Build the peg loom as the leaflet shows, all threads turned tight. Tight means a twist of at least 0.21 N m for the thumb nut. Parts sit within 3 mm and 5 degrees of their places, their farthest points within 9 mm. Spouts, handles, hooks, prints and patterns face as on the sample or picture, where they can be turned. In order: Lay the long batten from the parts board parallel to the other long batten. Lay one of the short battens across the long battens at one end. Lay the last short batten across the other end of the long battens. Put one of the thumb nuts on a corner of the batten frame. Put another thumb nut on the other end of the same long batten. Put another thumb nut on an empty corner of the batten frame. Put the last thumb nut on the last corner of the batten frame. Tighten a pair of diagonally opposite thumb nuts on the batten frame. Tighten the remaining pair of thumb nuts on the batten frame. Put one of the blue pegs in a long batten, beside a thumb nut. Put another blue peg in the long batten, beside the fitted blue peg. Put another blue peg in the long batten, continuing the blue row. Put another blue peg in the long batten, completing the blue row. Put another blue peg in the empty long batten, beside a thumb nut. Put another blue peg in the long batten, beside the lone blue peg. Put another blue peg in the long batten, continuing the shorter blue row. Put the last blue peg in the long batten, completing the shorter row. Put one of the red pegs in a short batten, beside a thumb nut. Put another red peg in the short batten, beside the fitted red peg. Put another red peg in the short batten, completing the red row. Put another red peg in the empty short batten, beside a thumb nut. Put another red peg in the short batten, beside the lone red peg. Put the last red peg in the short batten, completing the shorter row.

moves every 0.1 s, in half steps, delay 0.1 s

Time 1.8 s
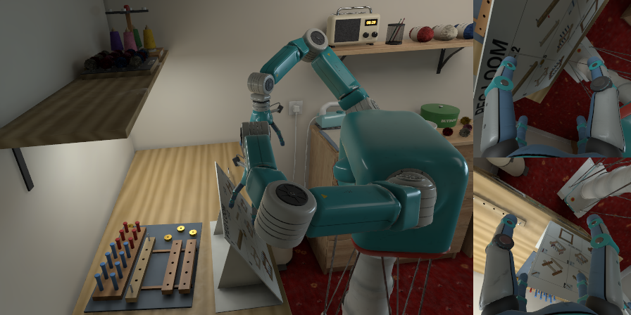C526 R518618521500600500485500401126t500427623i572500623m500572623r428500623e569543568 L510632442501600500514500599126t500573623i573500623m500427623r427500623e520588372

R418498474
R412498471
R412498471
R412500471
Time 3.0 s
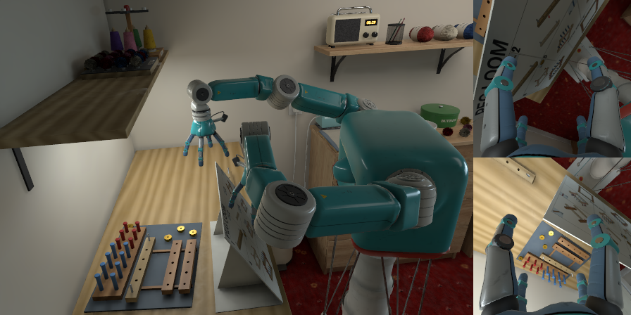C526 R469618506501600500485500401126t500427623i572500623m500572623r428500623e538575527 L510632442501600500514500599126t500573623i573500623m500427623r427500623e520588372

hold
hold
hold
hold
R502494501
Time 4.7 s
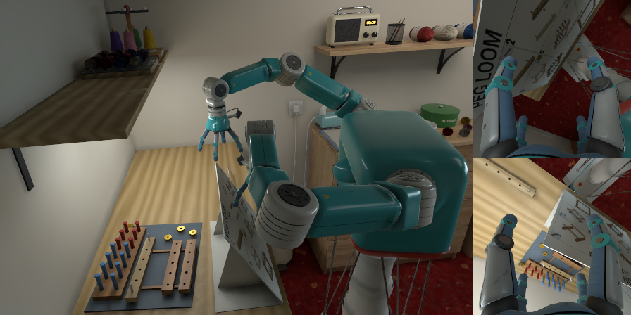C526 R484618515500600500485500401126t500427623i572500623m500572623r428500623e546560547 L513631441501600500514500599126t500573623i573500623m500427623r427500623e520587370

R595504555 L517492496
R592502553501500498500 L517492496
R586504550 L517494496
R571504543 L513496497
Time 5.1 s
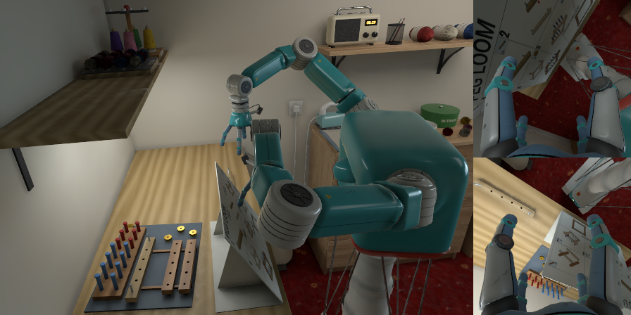C526 R503620527499600500485500401126t500427623i572500623m500572623r428500623e559550564 L517630440501600500514500599126t500573623i573500623m500427623r427500623e521586369

R551500529 L507496498
R531498516
hold
hold
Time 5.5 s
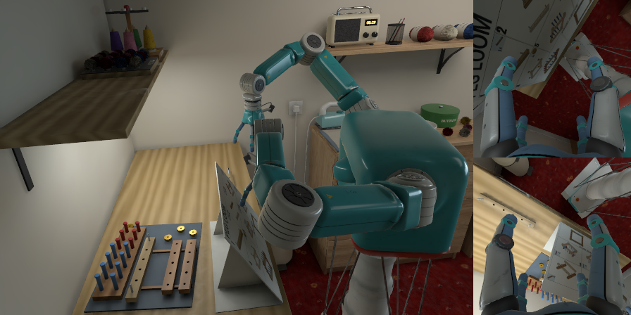C526 R513621532500600500485500401126t500427623i572500623m500572623r428500623e568547573 L518630440501600500514500599126t500573623i573500623m500427623r427500623e521586369

R500498500
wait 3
L503496500
hold
L503496500
L503496500
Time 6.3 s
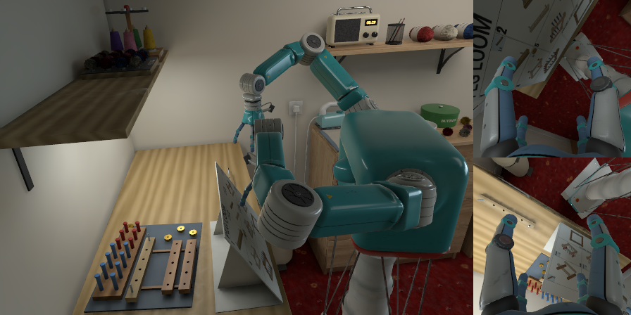C526 R513621532500600500485500401126t500427623i572500623m500572623r428500623e568547573 L518630440501600500514500599126t500573623i573500623m500427623r427500623e521586369

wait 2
B500500496
B500500490
B500500481
B500499472
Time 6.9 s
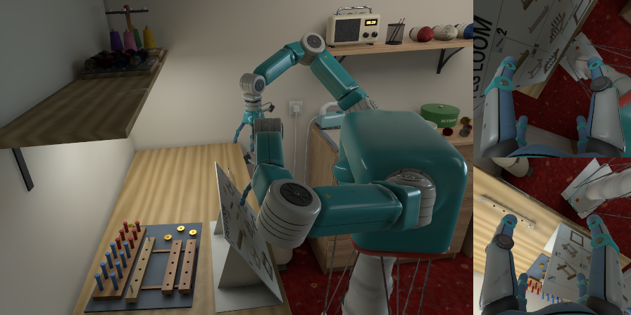C526 R513621533500600500484500401126t500427623i572500623m500572623r428500623e569547573 L517630441501600500514500599126t500573623i573500623m500427623r427500623e520586369

R504496501 L503496502 B500499465
B500497459
B500496453
R502498501 B500495447
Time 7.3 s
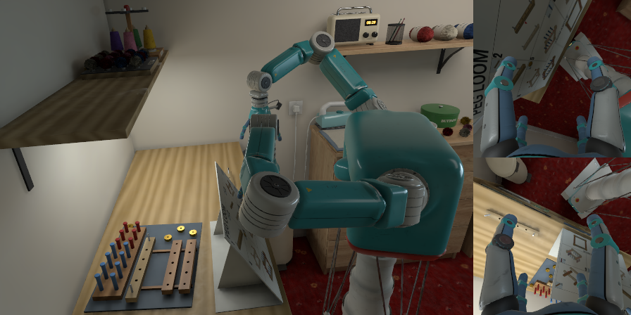C526 R520620541500600500475500403126t500427623i572500623m500572623r428500623e579547576 L516629449500600500524500597126t500573623i573500623m500427623r427500623e511586378

R502498501 B500493442
B500491437
B500489433
R502498501 B501487427
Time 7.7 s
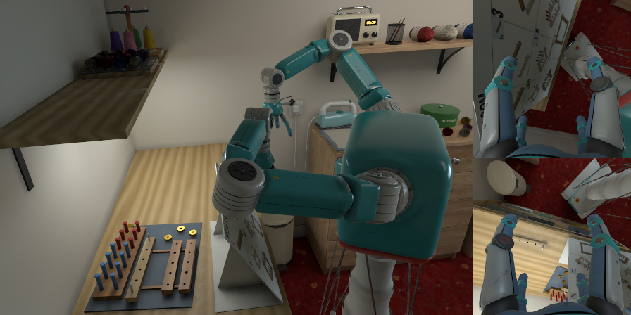C526 R534621554500600500459500409126t500427623i572500623m500572623r428500623e598547578 L513629464500600500540500592126t500573623i573500623m500427623r427500623e497586395

L501498503 B502485423
B503482422
B503480424
B502477426
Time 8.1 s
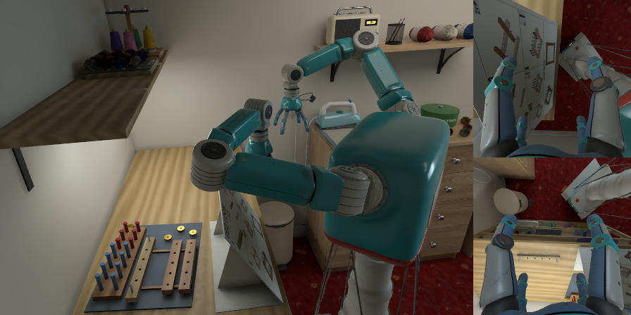C526 R556621568500600500438500421126t500427623i572500623m500572623r428500623e623547576 L514629486500600500561500580126t500573623i573500623m500427623r427500623e482586422

B502474429
B502472425
R502498502 B502469425
B501467431
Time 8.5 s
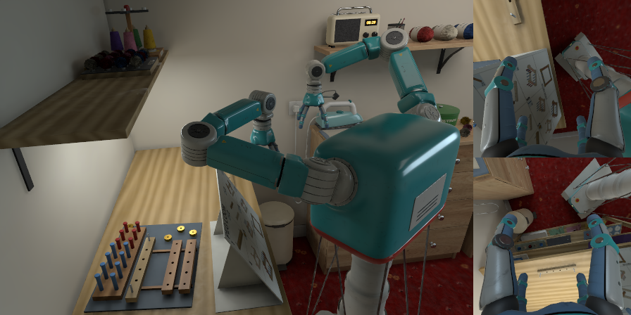C526 R580620577500600500421500439126t500427623i572500623m500572623r428500623e648547569 L519629508500600500578500562126t500573623i573500623m500427623r427500623e472586455

B501464437
B501460442
B500458446
B500455451
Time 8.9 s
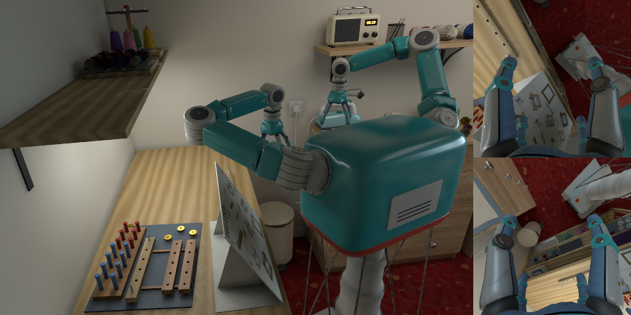C526 R605620581500600500408500460126t500427623i572500623m500572623r428500623e669547556 L529629528500600500591500541126t500573623i573500623m500427623r427500623e471586488

B499453456
R498498501 B499450462
B498448466
B498447472
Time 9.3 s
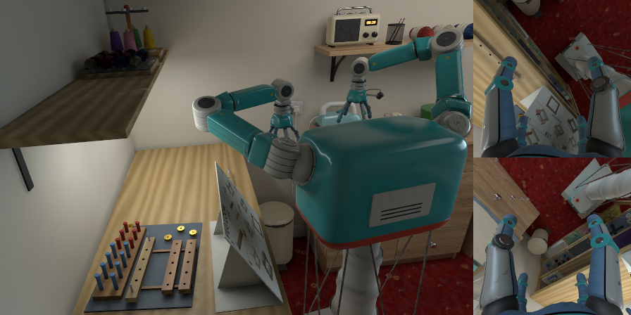C526 R624621580500600500402500478126t500427623i572500623m500572623r428500623e682547544 L540629543500600499597500523126t500573623i573500623m500427623r427500623e475586514

B498444481
L499498498 B497443487
B497441496
B496441491
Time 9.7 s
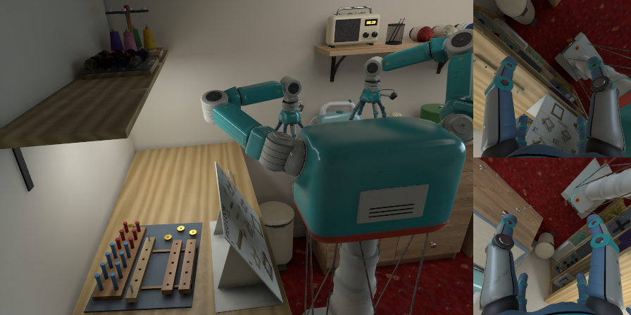C526 R635621579500600500401500488126t500427623i572500623m500572623r428500623e689547536 L547630551500600499599500513126t500573623i573500623m500427623r427500623e479586529

B496442487
hold
hold
hold
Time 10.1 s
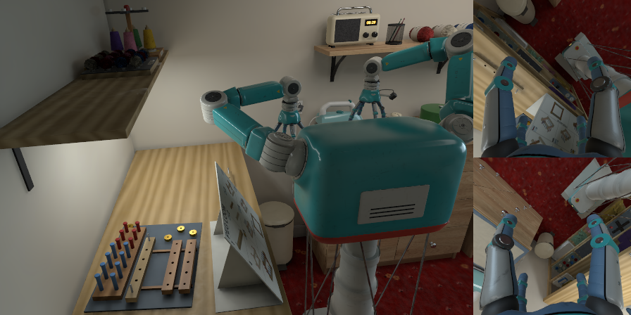C526 R635621578500600500401500489126t500427623i572500623m500572623r428500623e689547535 L547629550500600499599500513126t500573623i573500623m500427623r427500623e479586528

R500496497
hold
hold
hold
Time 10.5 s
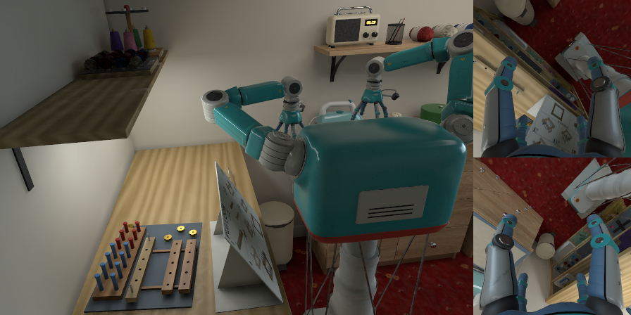C526 R637620577500600500400500490126t500427623i572500623m500572623r428500623e690547534 L548629550500600499599500511126t500573623i573500623m500427623r427500623e480586530

hold
hold
B501500500
B507500500
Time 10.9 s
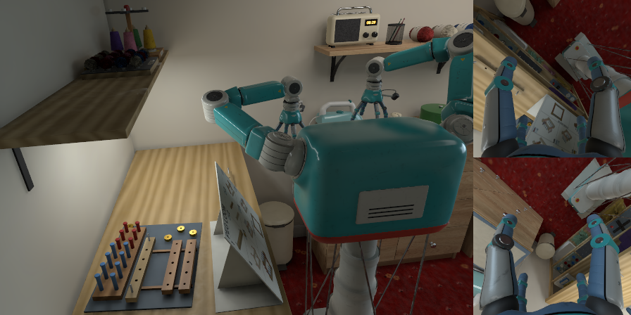C526 R637621577500600500400500490126t500427623i572500623m500572623r428500623e690547534 L548630550500600499599500511126t500573623i573500623m500427623r427500623e480586530

B520500500
B535500498
B547502514
B554503514
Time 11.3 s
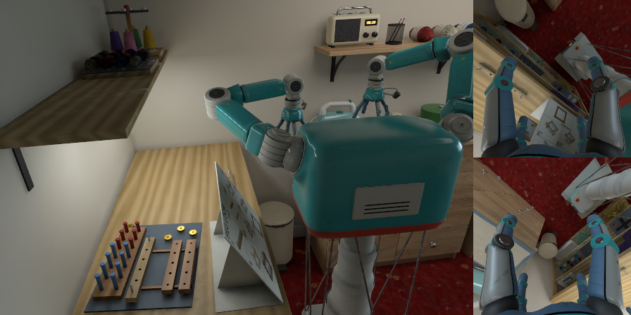C526 R639620584500600500400500493126t500427623i572500623m500572623r428500623e691547540 L551629559500600500600500509126t500573623i573500623m500427623r427500623e481586541

B557503510
B556503505
B550504501
B541504499
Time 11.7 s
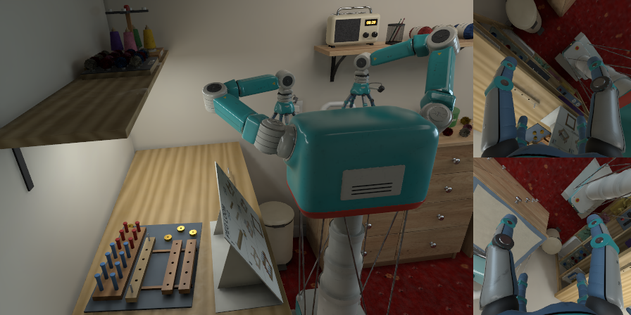C526 R634621610500600500401500490126t500427623i572500623m500572623r428500623e687547566 L546630582500600499599500511126t500573623i573500623m500427623r427500623e477586562

B528504495
hold
B503504500
B500503522
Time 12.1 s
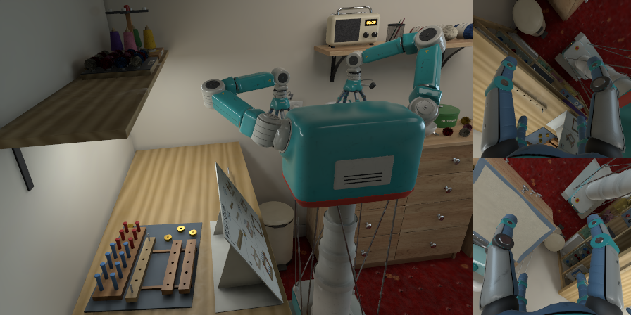C526 R632621622500600499401500490126t500427623i572500623m500572623r428500623e686547578 L544630595500600499599500512126t500573623i573500623m500427623r427500623e476586573

L497498500 B500503543
R496500505 B500504559
R497498502 L497498499 B500505567
B499508567
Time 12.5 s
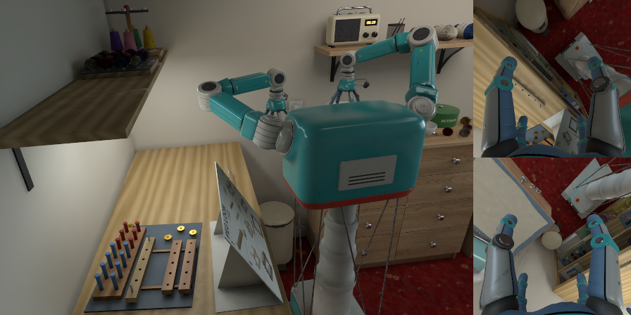C526 R622621626500600500402500480126t500427623i572500623m500572623r428500623e679547588 L537629589500600499598500522126t500573623i573500623m500427623r427500623e471586562

R499498498 B499510562
B500512556
B500515545
B501516528
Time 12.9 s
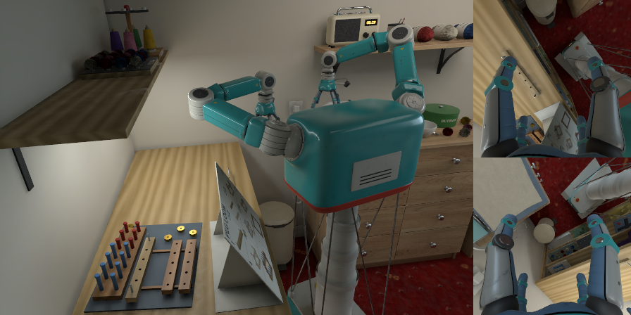C526 R601620629500600500408500462126t500427623i572500623m500572623r428500623e665547603 L525629578500600500592500539126t500573623i573500623m500427623r427500623e465586538

R506496498
hold
hold
L502498499
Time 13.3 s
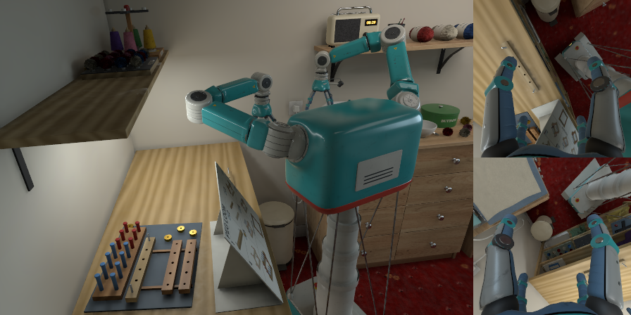C526 R596620630500600500410500457126t500427623i572500623m500572623r428500623e661547606 L522629574500600499590500544126t500573623i573500623m500427623r427500623e465586532

hold
hold
R501498498
hold
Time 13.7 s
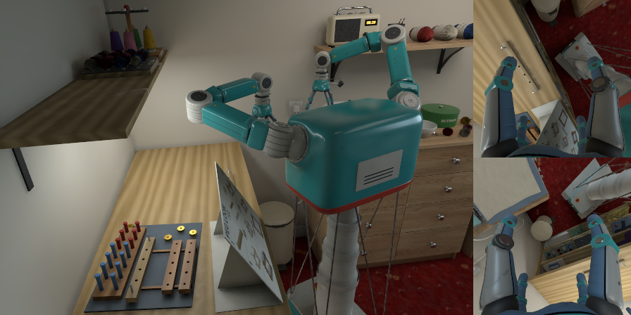C526 R596620630500600500410500457126t500427623i572500623m500572623r428500623e661547606 L523630574500600499590500544126t500573623i573500623m500427623r427500623e465586532

hold
B500500500
E507501
E525502
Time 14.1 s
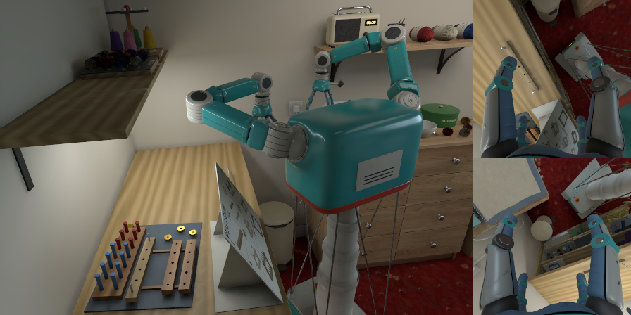C526 R596621629500600500410500457126t500427623i572500623m500572623r428500623e661547606 L523630574500600499590500544126t500573623i573500623m500427623r427500623e465586531

R502496499 L502498499 E553505
R501500504 E583508
E611512
L502496498 E634514
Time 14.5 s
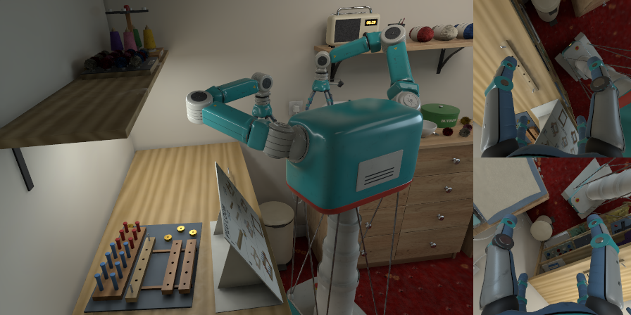C526 R596621630500600500410500457126t500427623i572500623m500572623r428500623e661547606 L523630574500600499590500544126t500573623i573500623m500427623r427500623e465586531

L502496496 E652516
E662517
E665517
E659516
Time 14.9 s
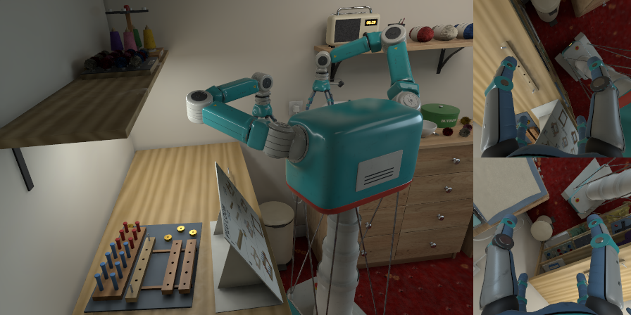C526 R597621629500600500410500457126t500427623i572500623m500572623r428500623e661547606 L523630574500600499590500544126t500573623i573500623m500427623r427500623e465586532

R500496497 L500496497 E646515
E625513
L499498498 E599510
E568507
